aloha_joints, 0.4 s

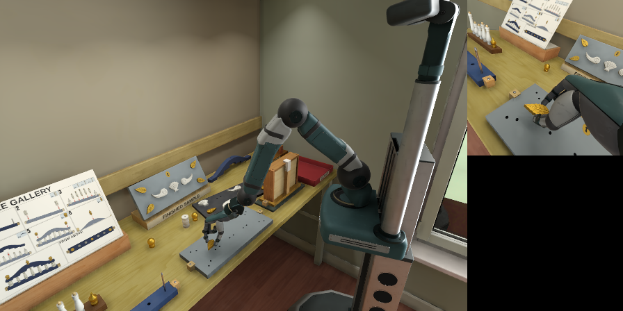R joints -24 38 122 -23 36, 544 249 76, 3 41 -91, 100 -8 0, 12, tips 15 28 124, 15 66 125, 7 44 63. Torso joints 651. Base. Camera 116 977 833, 36 -83 -42, -92 -38 -4
[-0.416, 0.662, 2.123, -0.397, 0.637, 0.13, 0.015, 0.028, 0.124, 0.015, 0.066, 0.125, 0.007, 0.044, 0.063, 0.651, 0.000, 0.000, 0.000]

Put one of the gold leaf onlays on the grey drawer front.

[-0.506, 0.724, 2.084, -0.420, 0.654, 0.00, 0.016, 0.040, 0.121, 0.017, 0.054, 0.122, 0.007, 0.045, 0.063, 0.651, 0.000, 0.000, 0.000]
